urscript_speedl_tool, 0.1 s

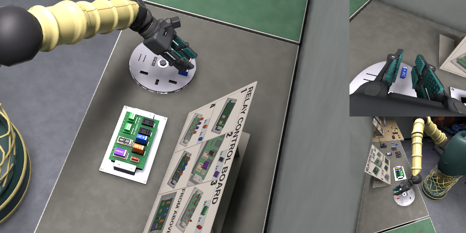R 137 1214 880, 73 66 -19, -26 0 -97, 30. Camera 1296, 7 87 49, 100 -8 0

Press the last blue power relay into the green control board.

speedl(in_tool([0.000, 0.000, 0.000, 0.00, 0.00, 0.00]), a=5)
rq_move(187)
